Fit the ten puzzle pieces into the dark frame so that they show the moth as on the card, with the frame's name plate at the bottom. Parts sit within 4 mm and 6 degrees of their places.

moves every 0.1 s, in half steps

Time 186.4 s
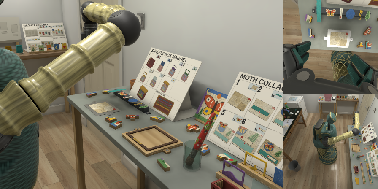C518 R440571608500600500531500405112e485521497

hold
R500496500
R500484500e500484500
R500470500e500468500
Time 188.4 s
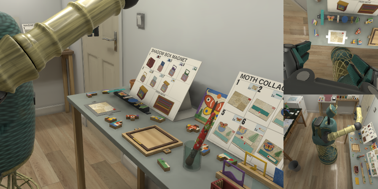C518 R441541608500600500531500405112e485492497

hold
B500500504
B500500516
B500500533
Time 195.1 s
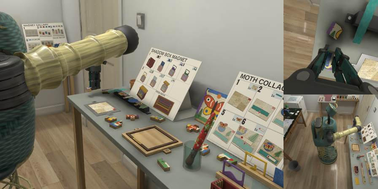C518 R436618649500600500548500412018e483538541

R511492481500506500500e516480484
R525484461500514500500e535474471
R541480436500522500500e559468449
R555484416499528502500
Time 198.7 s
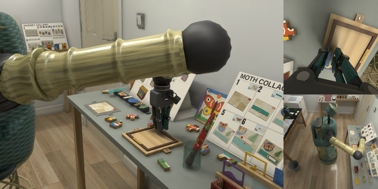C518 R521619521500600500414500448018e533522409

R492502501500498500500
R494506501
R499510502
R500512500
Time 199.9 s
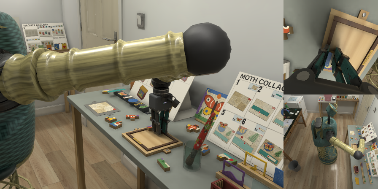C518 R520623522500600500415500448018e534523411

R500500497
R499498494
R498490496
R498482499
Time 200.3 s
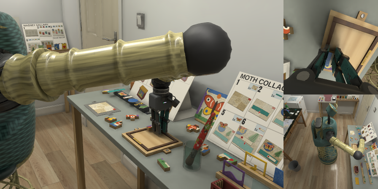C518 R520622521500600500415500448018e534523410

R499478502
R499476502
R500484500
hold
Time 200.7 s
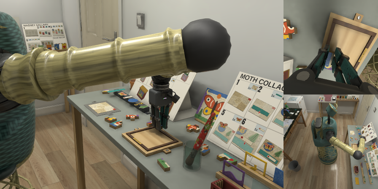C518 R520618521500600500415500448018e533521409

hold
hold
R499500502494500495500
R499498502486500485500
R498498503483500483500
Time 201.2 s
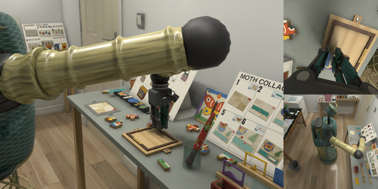C518 R520618521504600496415501448018e534519413

R498504503
R499510502497500498504
R501512498
R500510500
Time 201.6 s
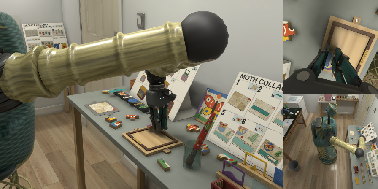C518 R520620522508599491415502448018e534517418

R499510502
R499510502
R500508503
R501504506
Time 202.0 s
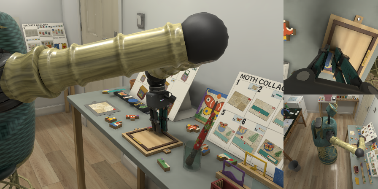C518 R520622522508599491415503448018e534518418

R498502506
R499504504
hold
R500500500500500500500
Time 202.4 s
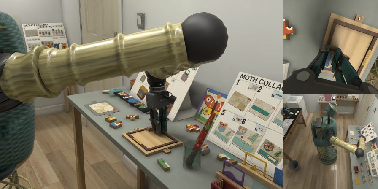C518 R520622522508599491415502447018e534518419

R500500503
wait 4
R500500500500500500500
hold
hold
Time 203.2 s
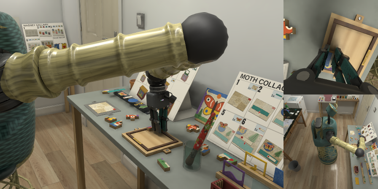C518 R520622522507599491415501447018e534518419

hold
R499500502500500500510
R499500502500500500506
hold
hold
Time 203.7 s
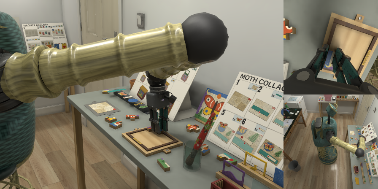C518 R520622523507599491415501447025e534518419

R500498500
R500488500501500498500
R499476502502502497540
R485470507508512503500
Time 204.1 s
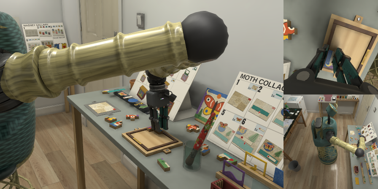C518 R520620523508599491415503448029e534517418

R469470512517528514500
R450476518517542514500
R432484523508552506500
R417490529502558501500
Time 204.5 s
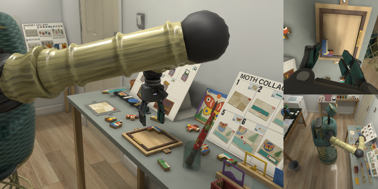C518 R512615525500600500405500469065e533516417

R415492530500560500500e502484553
R416496528500562500500
R417500527500562503500
R416504528500562503500
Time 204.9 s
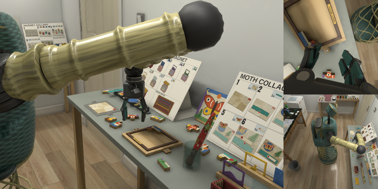C518 R492614532500600500402500519065e533512429

R416504528500562500500
R421508524500558500500e496490571
R433510521500550500500
R450514515500540503500
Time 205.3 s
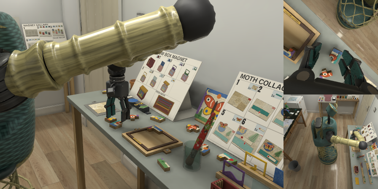C518 R475616538501600500419501558065e532509445

R465518512500530503500
R481514506502518501500
hold
hold
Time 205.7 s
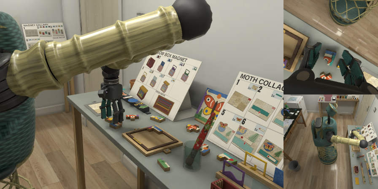C518 R470619539500600500428500570065e532509450

hold
hold
R494514501498500499488
R492530501
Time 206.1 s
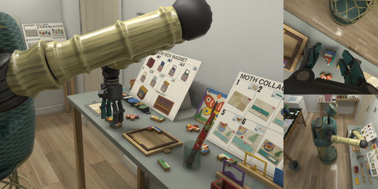C518 R470619539500600500428500569062e532510451

R494534501
R498528499
R500518497
R500510500
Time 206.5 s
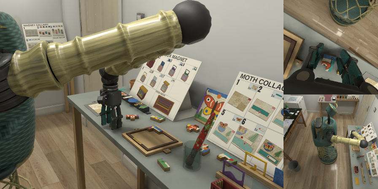C518 R469626539500600500428500569053e532513454

R499504502
hold
hold
R500500500500500500481
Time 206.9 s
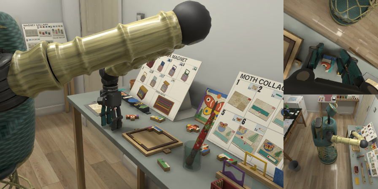C518 R469626539500600500428500569053e532513454

hold
hold
hold
R499498502
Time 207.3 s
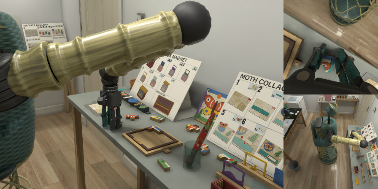C518 R469626539500600500428500569038e532513454

R499488502500500500493
R500476500500500500504
R498462499e497484483
R498456499
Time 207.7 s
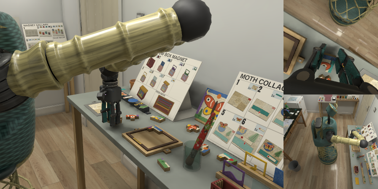C518 R469620539500600500428500569038e532511452

R500470500
hold
hold
hold
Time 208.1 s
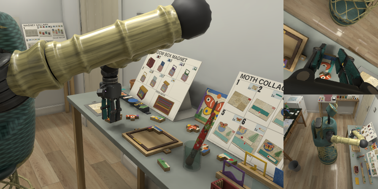C518 R469618539500600500428500569038e531509451

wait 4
R500500500
hold
hold
R508492496500488500500
R516486492500472500500
R527484487500458500500
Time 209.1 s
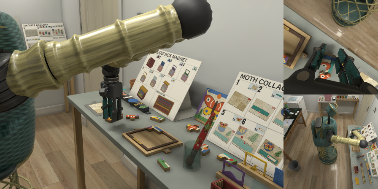C518 R471616538500600500422500562038e531508448

R537486482500448500500
R545488478499442502500
R549490476500436500500e507516439
R552494476500434500500
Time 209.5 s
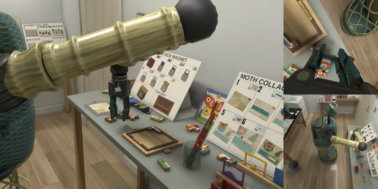C518 R480614534500600500403500524038e533510436

R550496475500434500500
R549496476500432500500
R552496476500432500500
R552498476500434500500
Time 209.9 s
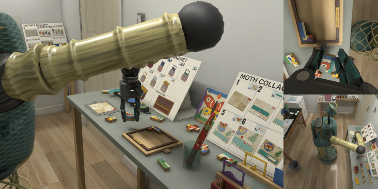C518 R491613528499600500403499474038e533513424

R552498476501432498500
R552498476501432498500e498520454
R552500476500432500500e499520453
R552502476500434500500e497518456
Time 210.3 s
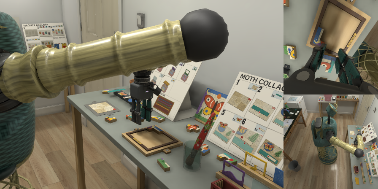C518 R503613523499600500428499431038e533517414

R552502476501432498500e495516455
R549502476500434497500e496516460
R549502476498434499500
R550504475500434500500
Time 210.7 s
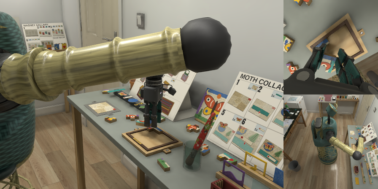C518 R514613518500600500470500405038e532520405

R552506476500432500500
R552508476501432498500
R551510477501434498500
R545512478500438500500
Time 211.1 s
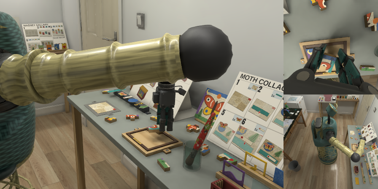C518 R525615512499600500520500402038e531523397

R536514481498446499500
R527514487500458497500
R515514493501470498500e500516493
R507508497500484500500
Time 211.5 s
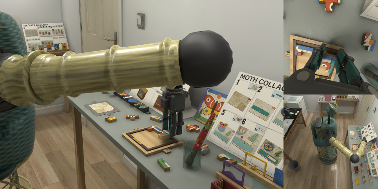C518 R531618509500600500550500413038e531526395

hold
hold
hold
hold
hold
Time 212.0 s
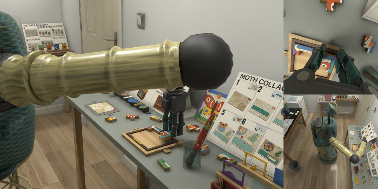C518 R532619509500600500552500415038e531526394

R497502500
R497504500
R497506500
R499508502
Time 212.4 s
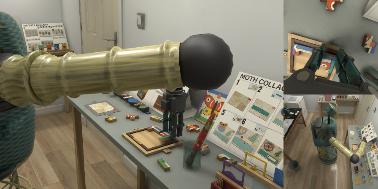C518 R531620509500600500552500415038e531526395

R499510502
R499512502
R497512500
R498510499
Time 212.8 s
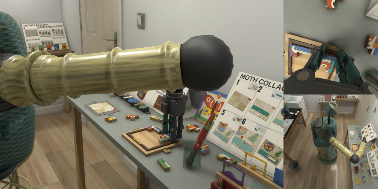C518 R531623509500600500552500414038e531527395

R503508500
R506504499
R504502501
R503502500
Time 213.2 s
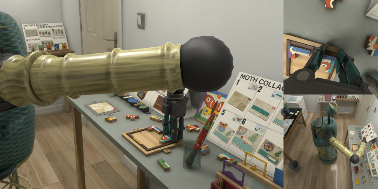C518 R532623509500600500552500415038e531528395

hold
hold
R500500500
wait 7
R500500500500500500510
R500500500500500500505
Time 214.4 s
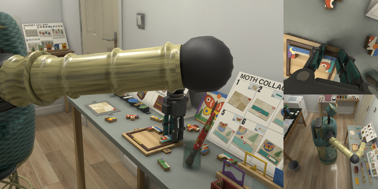C518 R532624509500600500552500415048e531528395

hold
hold
R499498502
R499488502
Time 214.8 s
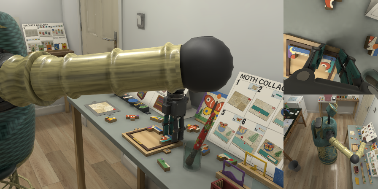C518 R532623509500600500552500415044e531528395

R500476500500502500508
R509470491500514500500
R523470482500530500500
R539476469500546500500
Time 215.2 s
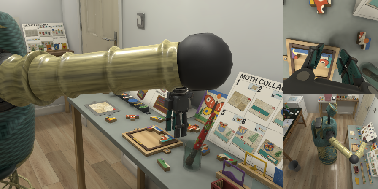C518 R536617506500600500538500408052e530526392

R554482460500556500500
R560486454498560499500
R562490451498564499500
R562494451500564500500e485512462
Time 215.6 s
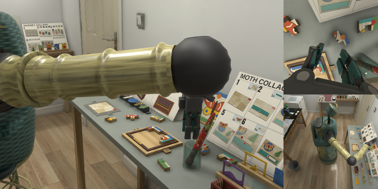C518 R549615496500600500493500400052e527526384

R565496451500564500500e485512462
R565498451498564499500e488512469
R562500451498564499500
R562502451498564499500
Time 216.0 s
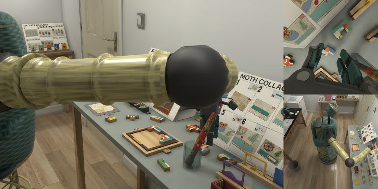C518 R563615485499600500447500415052e524529376

R561504453498562499500
R559508456500558500500
R550510462501552498500
R538512471500542497500
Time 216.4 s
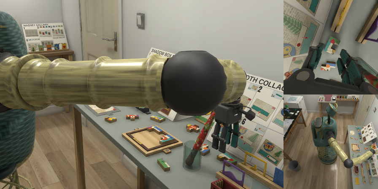C518 R575617476500600500417500444052e522530372

R526514481498530499500
R513510492498516499500
hold
hold
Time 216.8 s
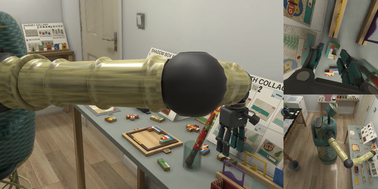C518 R577619474500600500412500453052e522531372

R497498500500500500500
hold
R497506500500500500495
R492520497
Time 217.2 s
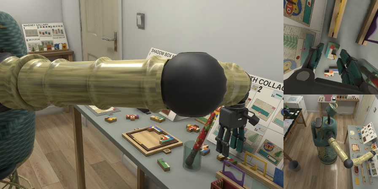C518 R577620474500600500412500453048e522531372

R491532496500498500500
R495534497
R498526499
R499514502
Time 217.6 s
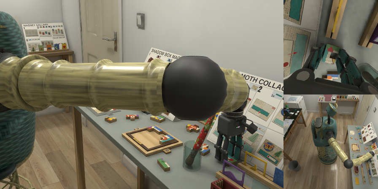C518 R576626473500600500412500452047e522533372

R499506502
R499502502
hold
R499498502500500500487
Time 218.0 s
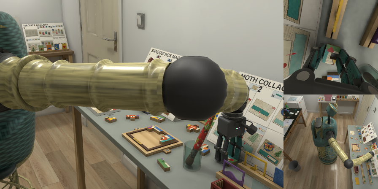C518 R576627474500600500412500452047e522533373

hold
hold
hold
hold
R499490502500500500493
